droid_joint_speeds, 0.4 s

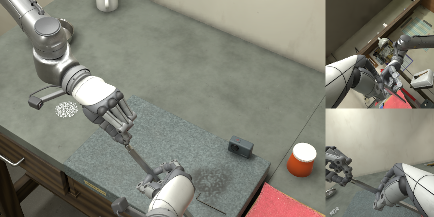R joints 65 54 -21 99 107 -63 39, 663 -118 285, -26 76 -59, 86 46 21, 0, tips 18 40 123, 19 62 124, 7 49 67, -11 46 60. L joints 135 57 -105 104 -138 9 -95, 619 -74 346, 51 -50 -70, -34 63 -70, 0, tips 18 -43 122, 20 -57 123, 7 -48 68, -11 -46 61. Torso joints 632. Camera 565 -689 1092, 14 67 -73, 98 -18 2

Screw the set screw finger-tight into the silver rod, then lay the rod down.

[0.00, 0.00, 0.00, 0.00, 0.00, 0.00, 0.00, 1.00, 0.000, 0.000, 0.000, 0.000, 0.000, 0.000, 0.000, 0.000, 0.000, 0.000, 0.000, 0.000, 0.00, 0.00, 0.00, 0.00, 0.00, 0.00, 0.00, 0.97, -0.002, 0.031, 0.005, -0.002, -0.030, 0.005, 0.000, 0.001, 0.005, 0.000, 0.001, 0.004, 0.000]
